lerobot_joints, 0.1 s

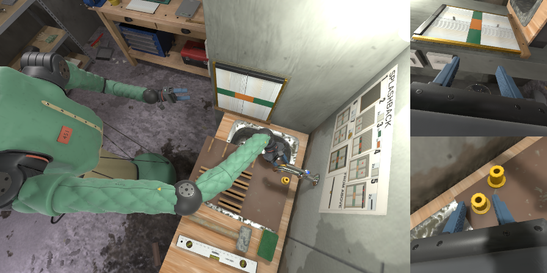R joints 79 13 -112 51 45 -76 -68, 1070 -202 48, 45 -62 -64, -81 -59 0, 50. L joints -14 33 -15 137 -30 -34 138, 613 240 197, 99 -12 0, 1 8 -100, 70. Torso joints 867. Base. Camera 735 -379 1053, -5 38 -93, 99 -12 -10
{"right_j1.pos": 79.1, "right_j2.pos": 12.9, "right_j3.pos": -111.9, "right_j4.pos": 51.2, "right_j5.pos": 44.7, "right_j6.pos": -75.7, "right_j7.pos": -67.8, "right_grip.pos": 45, "left_j1.pos": -13.8, "left_j2.pos": 32.8, "left_j3.pos": -15.2, "left_j4.pos": 136.7, "left_j5.pos": -30.2, "left_j6.pos": -34.1, "left_j7.pos": 138.4, "left_grip.pos": 63, "t1.pos": 866.9, "forward.pos": 0.0, "left.pos": 0.0, "turn_left.pos": 0.0}

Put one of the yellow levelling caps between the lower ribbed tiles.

{"right_j1.pos": 78.2, "right_j2.pos": 12.7, "right_j3.pos": -111.9, "right_j4.pos": 49.4, "right_j5.pos": 44.3, "right_j6.pos": -74.1, "right_j7.pos": -68.7, "right_grip.pos": 45, "left_j1.pos": -13.8, "left_j2.pos": 32.8, "left_j3.pos": -15.1, "left_j4.pos": 136.7, "left_j5.pos": -30.2, "left_j6.pos": -34.0, "left_j7.pos": 138.4, "left_grip.pos": 63, "t1.pos": 866.9, "forward.pos": 0.0, "left.pos": 0.0, "turn_left.pos": 0.0}
